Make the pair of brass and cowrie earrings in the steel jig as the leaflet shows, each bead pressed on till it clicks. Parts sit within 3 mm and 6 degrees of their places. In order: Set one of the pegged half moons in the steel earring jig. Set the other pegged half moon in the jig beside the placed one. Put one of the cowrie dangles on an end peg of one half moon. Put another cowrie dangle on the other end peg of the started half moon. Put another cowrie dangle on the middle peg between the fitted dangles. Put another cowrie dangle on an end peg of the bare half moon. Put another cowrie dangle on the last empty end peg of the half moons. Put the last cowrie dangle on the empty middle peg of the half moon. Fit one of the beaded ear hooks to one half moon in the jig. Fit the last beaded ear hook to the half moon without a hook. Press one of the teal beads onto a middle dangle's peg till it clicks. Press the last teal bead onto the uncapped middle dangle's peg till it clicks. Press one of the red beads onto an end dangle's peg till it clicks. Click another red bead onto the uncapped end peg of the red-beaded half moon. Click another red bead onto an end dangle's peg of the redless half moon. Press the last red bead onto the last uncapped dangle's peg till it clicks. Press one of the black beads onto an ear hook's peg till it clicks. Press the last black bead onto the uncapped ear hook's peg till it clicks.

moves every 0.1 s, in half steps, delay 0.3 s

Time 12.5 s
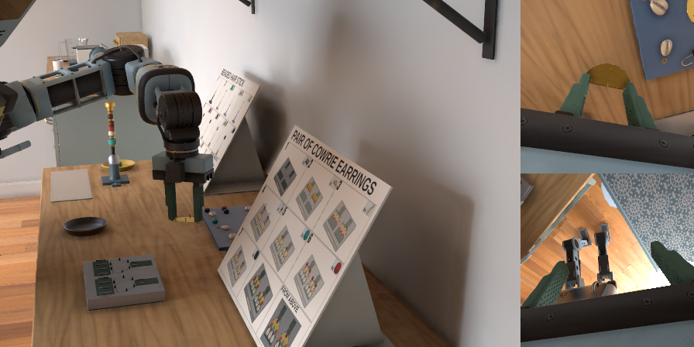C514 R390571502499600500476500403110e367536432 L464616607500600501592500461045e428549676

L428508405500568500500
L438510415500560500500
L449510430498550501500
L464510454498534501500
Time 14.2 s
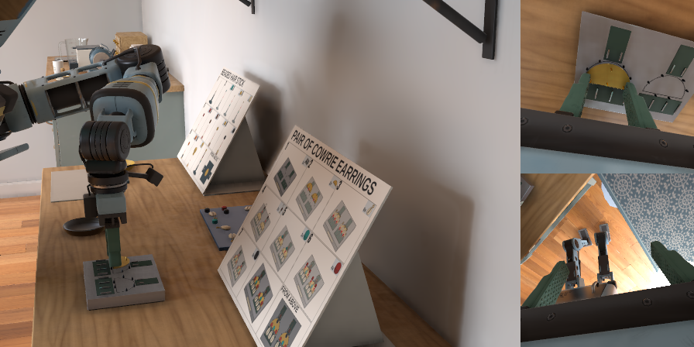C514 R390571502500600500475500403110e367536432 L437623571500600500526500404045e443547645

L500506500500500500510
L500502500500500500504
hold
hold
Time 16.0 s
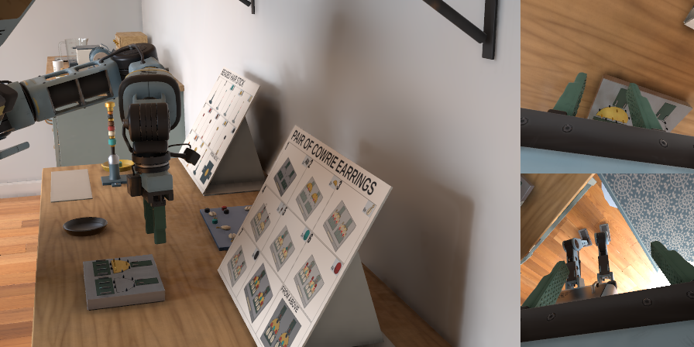C514 R390571502500600500476500403110e367535432 L457617588500600500540500408054e438547661

L583502577502482499500
L583502577500482500500e494508513
L582508575500482500500e497506506
L581516574501482497500e505512497
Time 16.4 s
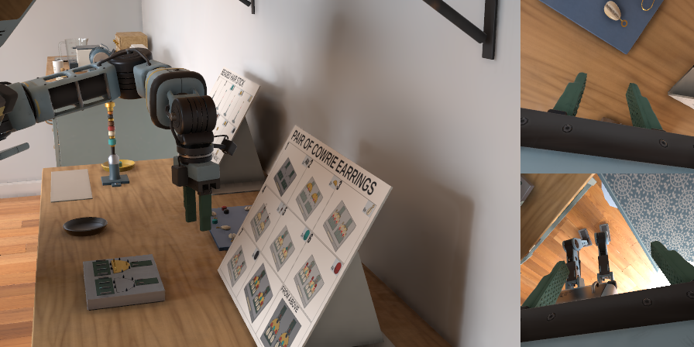C514 R390571502500600500476500403110e367536432 L475617605500600500553500415054e434550669

L571524563502484499500e506518494
L557526552502486499500e508518491
L540520535501490497500e508510491
L525514520
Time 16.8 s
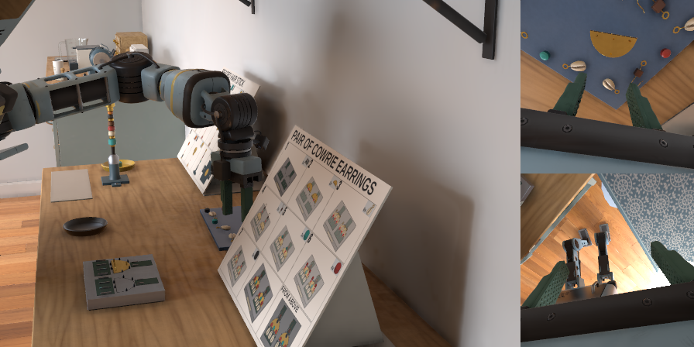C514 R390571502499600500476500403110e367535432 L493620622500600500564500423054e433553671

L512508509500498500500
hold
hold
hold
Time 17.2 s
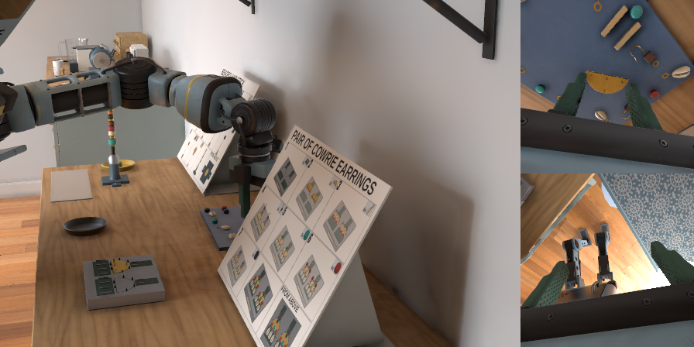C514 R390571502500600500476500403110e367535432 L501624629500600501568500427054e435556669

L499506498
L498512497
L497514499
L500512500
L500508500
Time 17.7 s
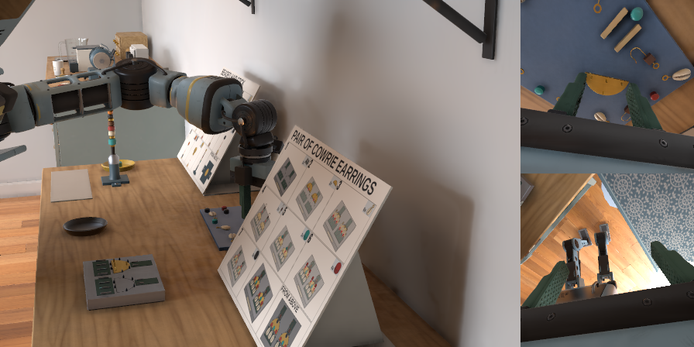C514 R390571502500600500476500403110e367535432 L501625629500600501569500427054e435556668

L500504500
L500502500
L500502500500500500488
hold
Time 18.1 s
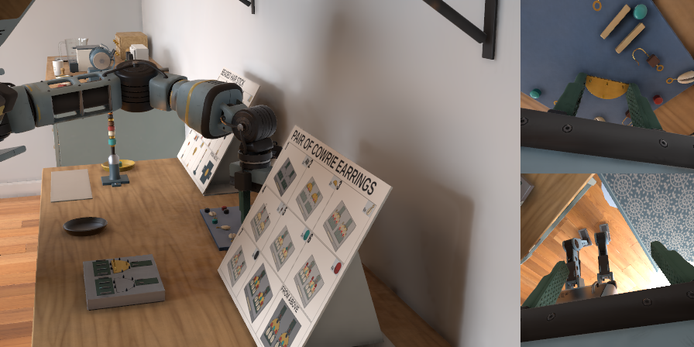C514 R390571502500600500476500403110e367535432 L501627629500600501569500427054e435557668

hold
hold
hold
L500500500500500500496
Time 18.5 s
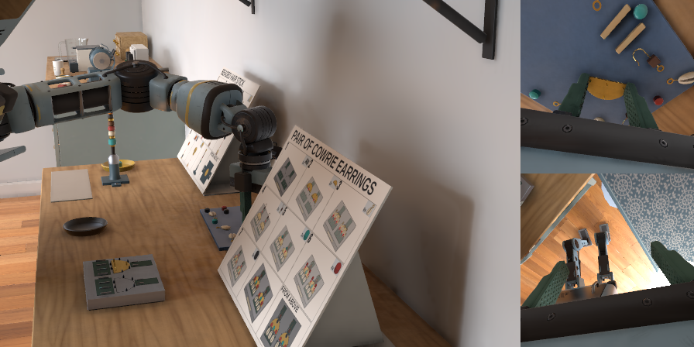C514 R390571502500600500476500403110e367535432 L501628629500600501569500427046e435557668

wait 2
L500492500
L499482498
L492466491500492500500
L484454479500478500500
L469456458500460500500
L456468438500442500500
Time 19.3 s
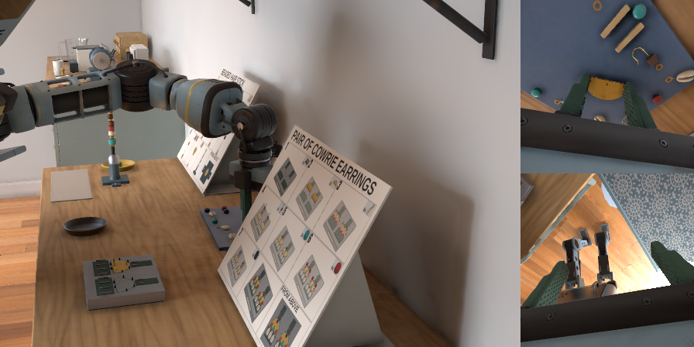C514 R390571502500600500476500403110e367535432 L501626629500600501569500427045e435557669

L447484427500430500500e500474491
L443494420498424501500
L442498418498420501500
L442500418498420501500
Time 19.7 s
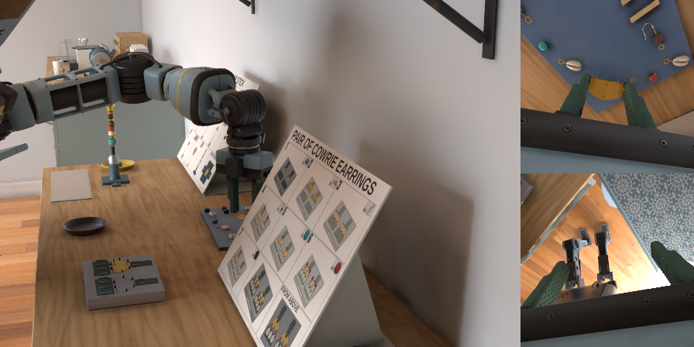C514 R390571502500600500476500403110e367535432 L494617620500600501587500450045e434552669

L440500419498420501500
L440500419498420501500e514476460
L438500415500418500500e514466448
L438500415501416502500e514462439
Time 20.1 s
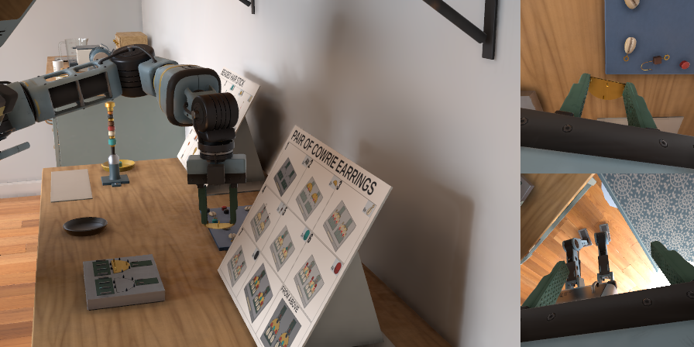C514 R390571502500600500476500403110e367536432 L481616602500600500600500507045e436548664

L438500415499416503500
L440498415500416500500
L437502414500416500500
L437506414500416500500e506474418
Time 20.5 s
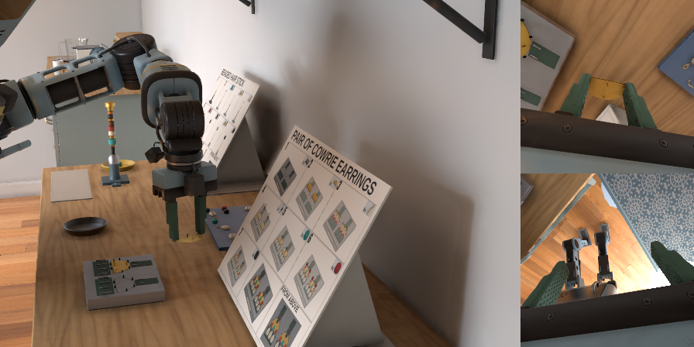C514 R390571502499600500476500403110e367536432 L468617584500600500577500564045e439541653

L440512419500418500500e503476416
L447518427500426500500e500484419
L456520438498438501500
L469518458498458501500
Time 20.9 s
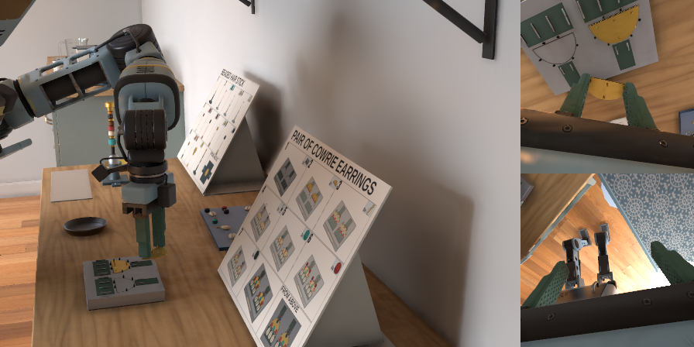C514 R390571502499600500476500403110e367536432 L454617565500600501524499597045e441536637

L483512478500476500500
L494506490500488500500
hold
hold
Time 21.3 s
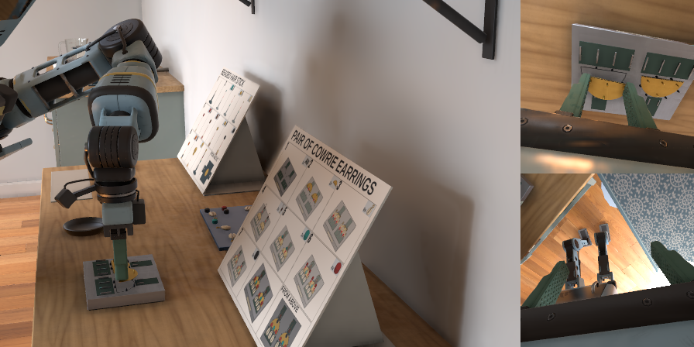C514 R390571502499600500476500403110e367536432 L444621551500600500478500598045e441534622

hold
L500504500
L500508500
L501510502
L501510502
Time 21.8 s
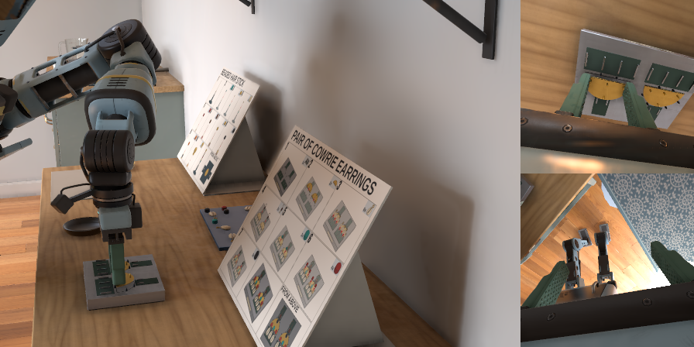C514 R390571502500600500476500403110e367536432 L443622550500600500473500596045e441534620

L500506500
L500504500500500500510
L500502500500500500504
hold
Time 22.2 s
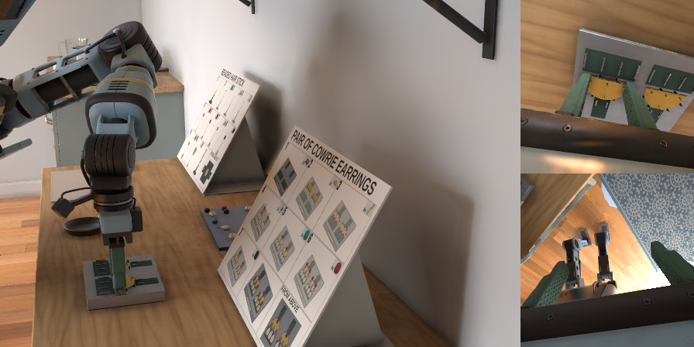C514 R390571502500600500476500403110e367536432 L443624550500600500473500596045e442535620

hold
hold
hold
hold
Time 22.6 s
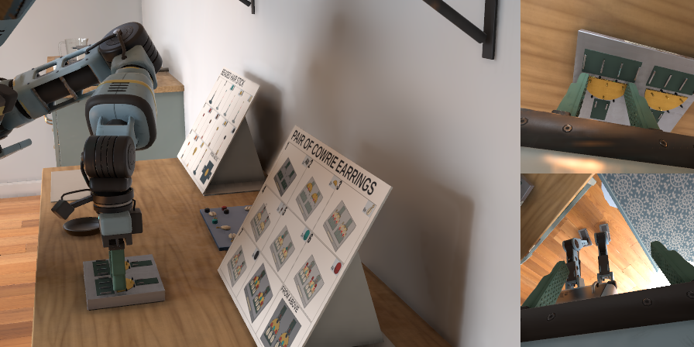C514 R390571502500600500476500403110e367536432 L443624550500600500473500596049e442535620

L500492500
L501484502
L504478511500496500500
L511474528500492500474
L525476552500486500500
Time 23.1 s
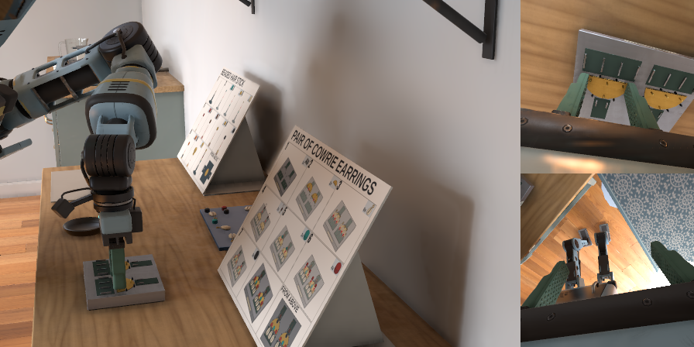C514 R390571502500600500476500403110e367536432 L443623550500600500473500596049e442535620

L536482576500478500500
L545490596500472500500e494508598
L551498609500470500500e490520607
L552502611500468500500e485536612
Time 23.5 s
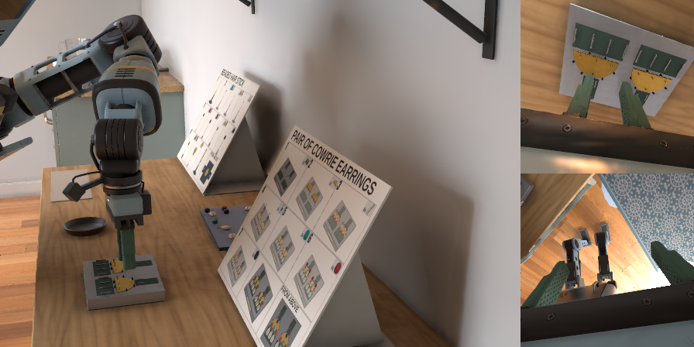C514 R390571502500600500476500403110e367536432 L447618558500600500465500594028e441532627

L552500611500468500500e479538604
L553500613500468500500
L553500613502468499500e469538587
L554500615502466499500
